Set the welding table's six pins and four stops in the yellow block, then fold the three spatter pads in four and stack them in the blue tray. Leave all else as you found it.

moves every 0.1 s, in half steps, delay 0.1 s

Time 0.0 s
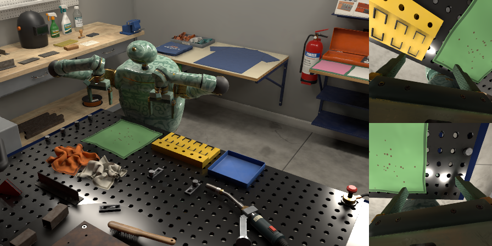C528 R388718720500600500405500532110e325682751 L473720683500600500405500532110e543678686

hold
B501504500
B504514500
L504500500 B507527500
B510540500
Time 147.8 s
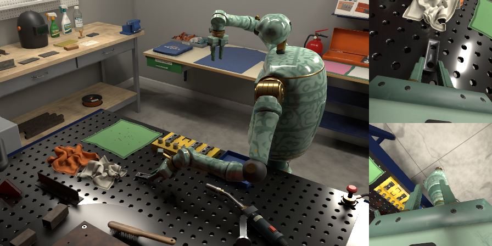C528 R544668753500600500582500558042e606631786 L464751595427564524532501595029e566707546

hold
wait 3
L500496500
hold
hold
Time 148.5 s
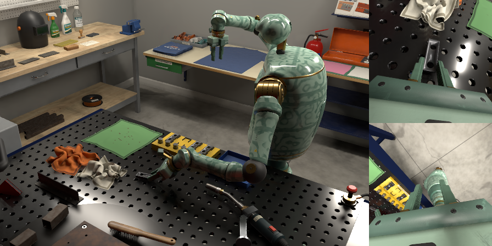C528 R545668753500600500582500558042e607631786 L464752596427564525532500595029e566708547

hold
L500500500
L502504499
L502506499
L500508500
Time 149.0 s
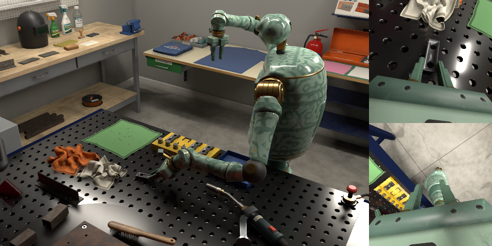C528 R544668753500600500582500558042e607631786 L464752596427564525532500595029e566708547

L501506502
L501506502
L502504499
L502504499
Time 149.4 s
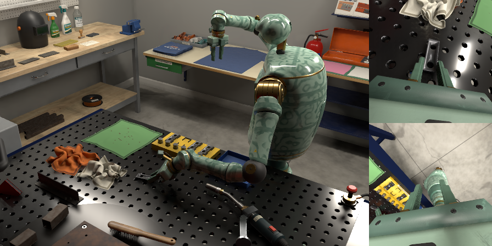C528 R545668753500600500582500558042e607631786 L464754596427564525532500595029e566709548

L502504499
hold
L500502500
L500502500
L500498500
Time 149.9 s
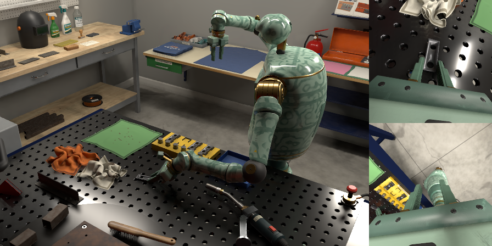C528 R545667753500600500582500558042e606631786 L464755596427564525532500595029e566709548

hold
hold
hold
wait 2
L500500500500500500521
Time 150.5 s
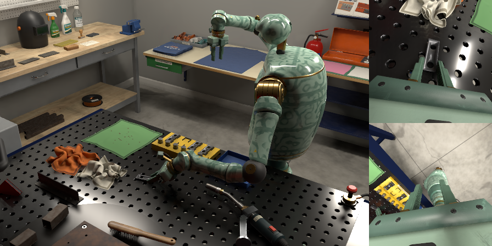C528 R545668753500600500582500558042e607631786 L464755596427564525532500595029e566709548

hold
L503500501
hold
hold
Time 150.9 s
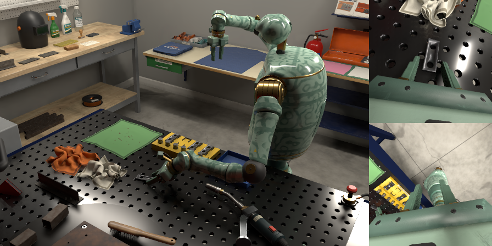C528 R545668753500600500582500558042e607631786 L464755596427564525532500595050e566709548

L500498500498500497500
L498498501498500492500
L497496502495500484500
L496496500494502478500
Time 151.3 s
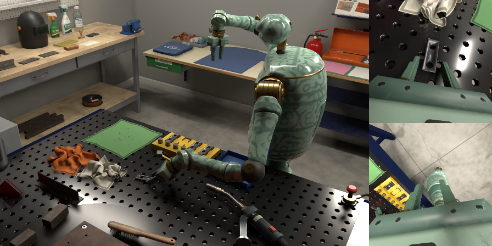C528 R545668753500600500582500558042e607631786 L464755596430567524532500595050e565709548

L492496502492502475500
L492498502490500471500
L493498504490500471500
L493496504491500470500
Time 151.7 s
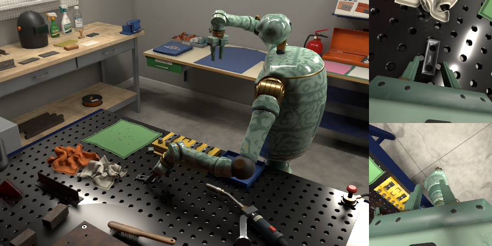C528 R545668753500600500582500558042e606631786 L462755596444581519532500595050e555705548

L495498503490500468500
L495498503489500469500
L495498503489502469500
L493498504489502469500
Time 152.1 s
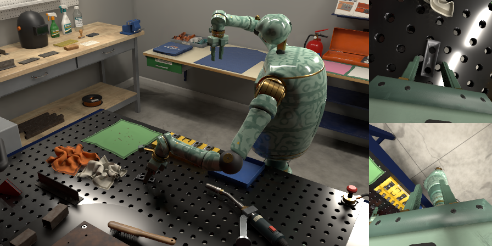C528 R545668753500600500582500558042e606631786 L461754597464592512532500595050e545702554

L493500504490500471500
L495500503490500471500
L497498502490500471500
L495496503491500473500
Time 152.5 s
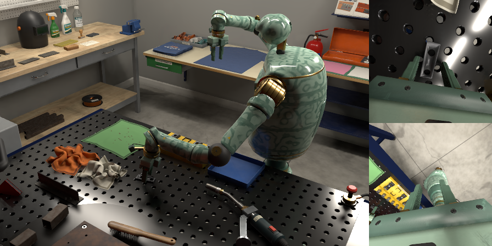C528 R545668753500600500582500558042e606631786 L459755598485599505533500594050e534700563

L497498502492500479500
L498498501495500484500
L498498501498500492500
hold
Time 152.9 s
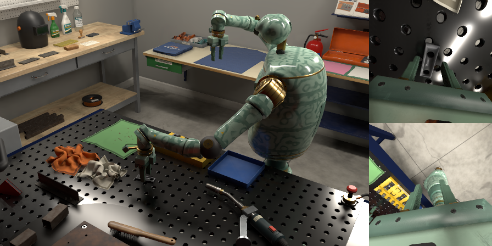C528 R544668753500600500582500558042e606631786 L458754598500600500533500595050e526697571

hold
L502508496499500498497
L504518491499500498465
L503514493
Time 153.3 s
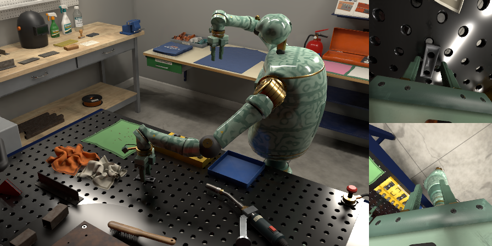C528 R545668753500600500582500558042e606631786 L458755597501600500533500594032e526697572

hold
hold
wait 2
L502494496
L503480498498502501500
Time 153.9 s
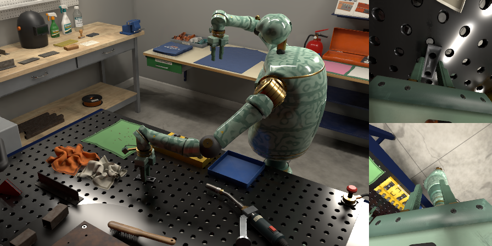C528 R545668753500600500582500558042e607631786 L459756597500600500533500595029e526697572

L503462505500508500500
L509456515500514500500
L514462524500522500500
L517476529500530500500
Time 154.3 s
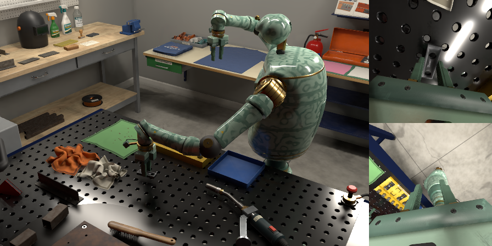C528 R545667753500600500582500558042e606631786 L460749599500600499540501592029e526696570

L518482534500534500500
L519484535500534500500
L520482537500534500500
L522484536500534500500
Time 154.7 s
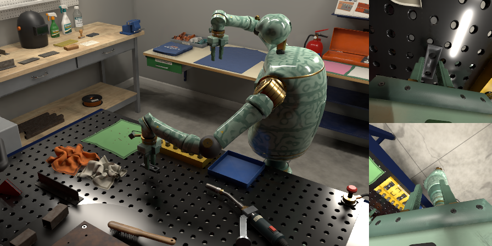C528 R544668753500600500582500558042e606631786 L464745606500600499561501579029e526696570

L520484534502534499500
L520484534502532499500
L520484537500532500500
L519484535500534500500
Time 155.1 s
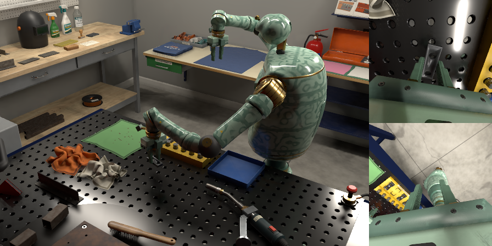C528 R544668753500600500582500558042e606631786 L468742614500600500579500562029e525696571

L519484535500534500500e498506515
L520484534500534500500
L522484536500534500500
L522484536500532500500
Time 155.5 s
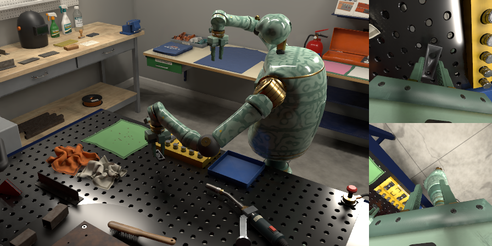C528 R544668753500600500582500558042e606631786 L472739622500600500592500540029e525697574

L524488540500532500500
L525488541500534500500
L529492548500534500500
L534494557500534500500
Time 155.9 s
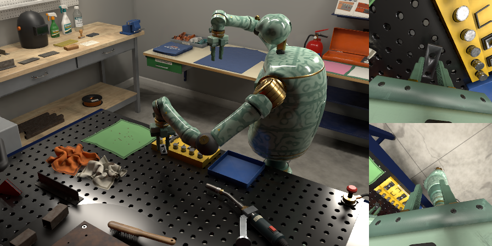C528 R544668753500600500582500558042e606631786 L477737630500600500599500516029e524697577

L539496561500534500500e498512536
L539498561500532500500
L539498561500532500500
L537498562500534500500
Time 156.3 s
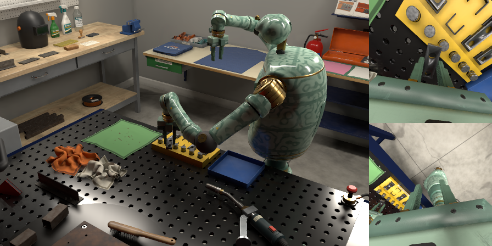C528 R545668753500600500582500558042e606631786 L485737643500600499600500491029e523699584

L537498562502534499500
L539498561502534499500
L539498561500534500500e504510546
L538498559500532500500
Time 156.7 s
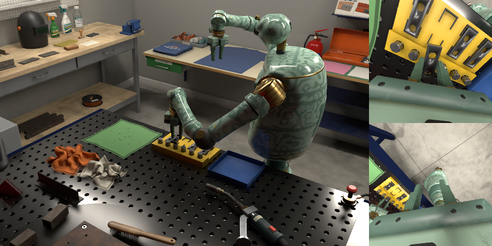C528 R544668753500600500582500558042e606631786 L493736657500600500594500466029e522700593

L536504556500532500500e499500540
L531512549500530500500e501498532
L520532534500520500500e513514525
L511548519
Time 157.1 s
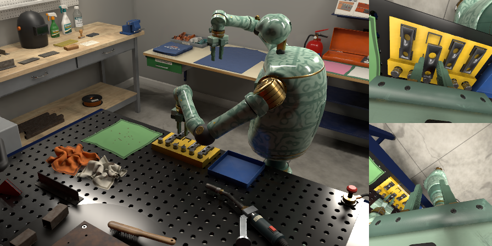C528 R544667753500600500582500558042e606631786 L499739668500600499584499445029e523700602

L506548506
L502536499
L502520499
hold
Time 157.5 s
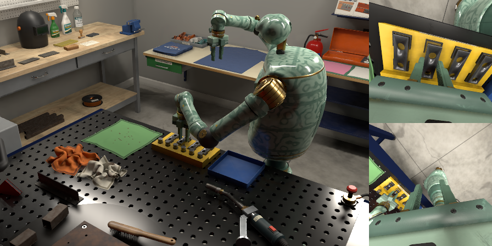C528 R544668753500600500582500558042e606631786 L500748669501600499583499444029e527705604

hold
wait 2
L500498500
L498498501
hold
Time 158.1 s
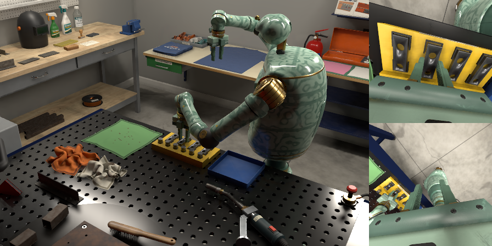C528 R545668753500600500582500558042e606631786 L500749670500600499583499444029e527706604

hold
L500500500
L500502500
L502504499
L502502499
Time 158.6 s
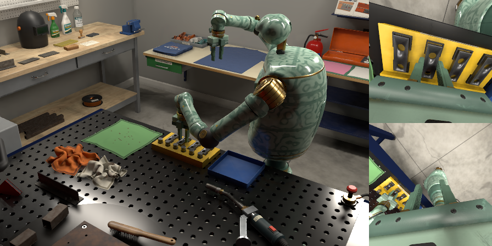C528 R545668753500600500582500558042e606631786 L500749670500600499583499444029e528706605

L502502499
L500502500
L500502500
L502502499
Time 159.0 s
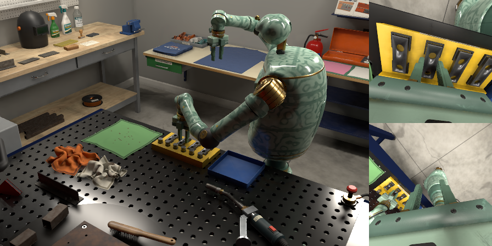C528 R545668753500600500582500558042e606631786 L500750670500600499583499444029e528706605

hold
hold
L500500500
hold
hold
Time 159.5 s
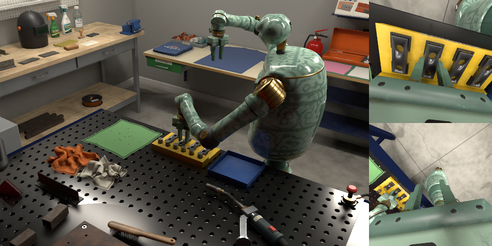C528 R545668753500600500582500558042e606631786 L500750670500600499583499444029e528706605

L500502500501500502515
hold
hold
hold
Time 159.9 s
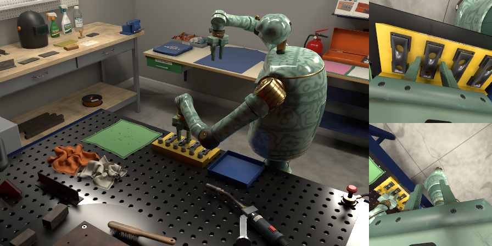C528 R545668753500600500582500558042e606631786 L500751670500600499583500444044e528707605

R500500496500504500503 L502490499
R499502487500508500500 L502474499
R497506476500514500500 L499456498
R494510466500522500500 L502440499
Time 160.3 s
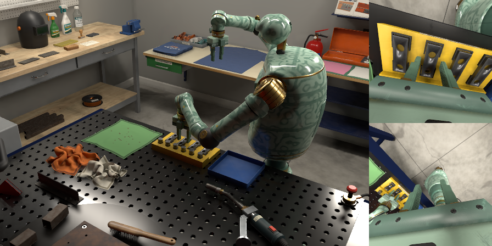C528 R544668752500600500583500555045e606631786 L500748670500600499583500444044e527706604

R493512460500528500500 L505424497
R491514454500532500500 L508414490502496499500
R490514452498534501500 L516410484502492499500
R491514450498534501500 L522412478499490498500
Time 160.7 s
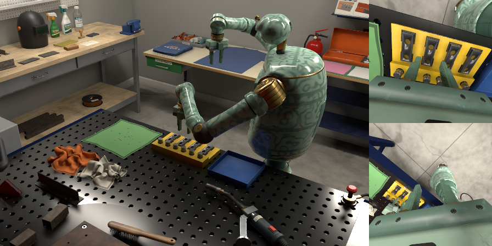C528 R543671744501600500593499538045e600632784 L501733669499600500584501445044e520697602

R492514451500534500500 L524412474499490498500
R492516451500534500500 L526412473499488498500
R489514451499534503500 L526412473499488498500
R490514452498534501500 L527414475499488498500
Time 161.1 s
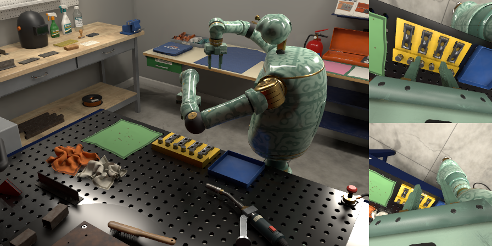C528 R540674733501600500599499513045e592634782 L506714664499600501588501452044e511680595

R492516451498534501500 L527412475499488498500
R492516451500534500500 L526412473499488498500
R490514452500532500500 L526416473499490498500
R491512457498530501500 L523424477501490497500
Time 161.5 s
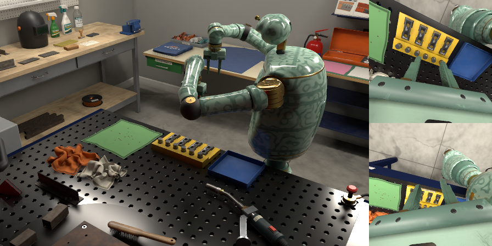C528 R538677723500600500599500487045e583637777 L511696659499600500592501460044e507662590

R493510465498524501500 L519436482499490498500
R497508472500518500500 L515450486499492498500
R499504482500512500500 L511468491
hold
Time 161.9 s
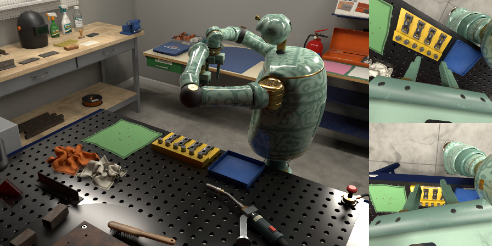C528 R537680715500600500595500469045e577639773 L515682655499600500594501466044e507648586

R500500500 L502496499
hold
hold
hold
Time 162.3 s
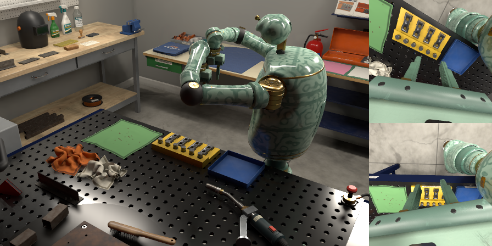C528 R536680714500600500594500467045e576640773 L515680654500600500594500467044e507646585

hold
B501498502
B503493507
B505488512
B507483516
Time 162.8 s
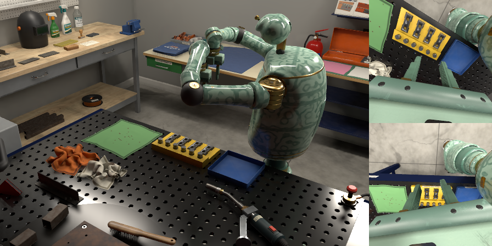C528 R535680715500600500595500468045e575640774 L515680654500600500595500468044e508646586

B510478521
B512474526
B514469530
B517465535
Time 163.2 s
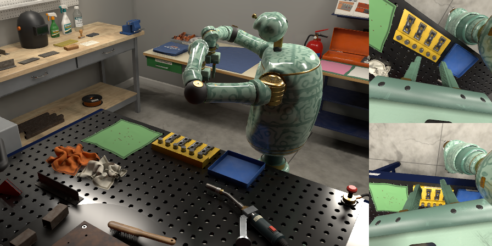C528 R530680720500600500597500475045e567640781 L514681659500600500597500474044e511646589

B519461539
B520457542
B522453546
B524450549
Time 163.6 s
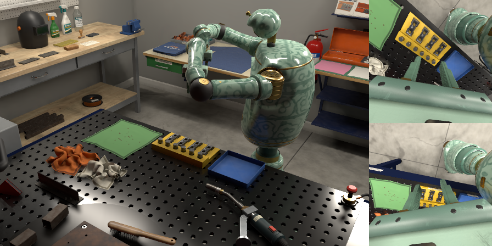C528 R520680728500600500599500486045e550640793 L512681665500600500599500486044e517646596

B526446553
B528444556
B529442558
B530440560
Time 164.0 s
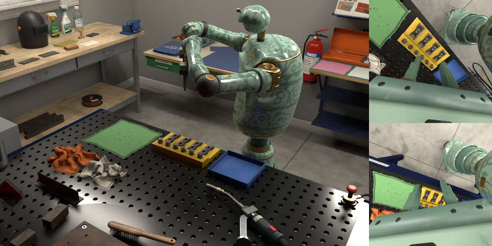C528 R505680738500600500600500502045e526640806 L507680674500600500600500502044e523646606

B531437562
B531436563
B532435564
B533435564
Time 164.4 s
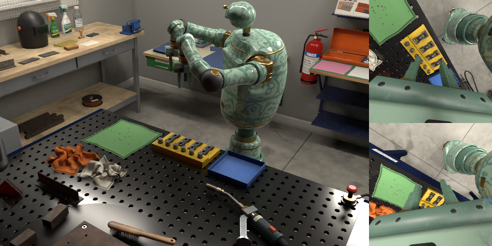C528 R487680746500600500598500521045e494640816 L500680683500600500598500521044e528646619

B533435565
B532436565
B532436564
B532436563
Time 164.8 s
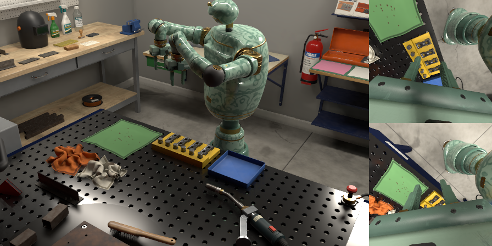C528 R466680749500600500592500540045e460640820 L491681691500600500592500539044e531646633

B531438562
B530440560
B529441558
B528443557
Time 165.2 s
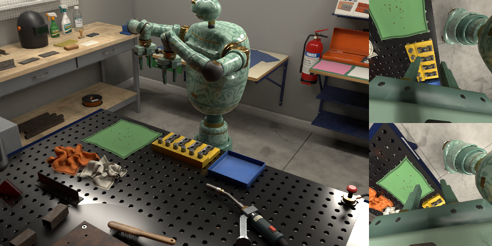C528 R446680749500600500583500556045e427640817 L481681697500600500583500555044e531646647

B526446553
B524449550
B523452548
B521456544
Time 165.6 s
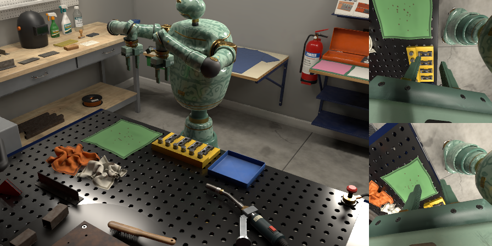C528 R429680747500600500573500568045e399640811 L472680700500600500574500568044e529646660

B519459540
B517463536
B516467532
B513472527
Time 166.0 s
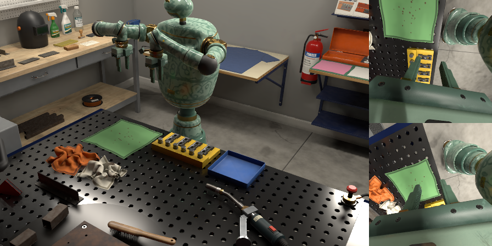C528 R417680743500600500565500576045e378640802 L465680702500600500565500576044e527646668

B511477523
B509481519
B506486514
B503491508
